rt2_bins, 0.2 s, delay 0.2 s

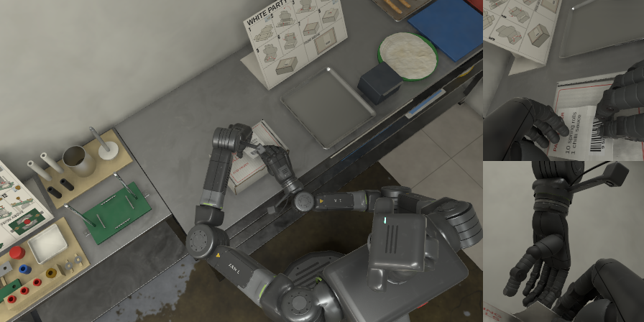R 535 52 939, 90 12 -42, 43 -2 90, 0, tips 15 40 124, 20 50 125, 4 51 125, -12 47 121, -28 49 109. L 583 95 939, -8 7 -99, -68 73 11, 52, tips 15 -14 124, 21 -80 126, 4 -80 126, -12 -81 122, -27 -83 109. Base. Camera -8 338 2261, 38 -15 -91, -46 -89 -5

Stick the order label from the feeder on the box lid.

0 128 128 128 128 128 128 255 128 128 128 128 128 128 128 128 128 128 128 128 128 128 128 128 127 120 128 128 128 118 128 128 128 128 128 128 128 128 128 128 128 128 128 128 128 128 128 128
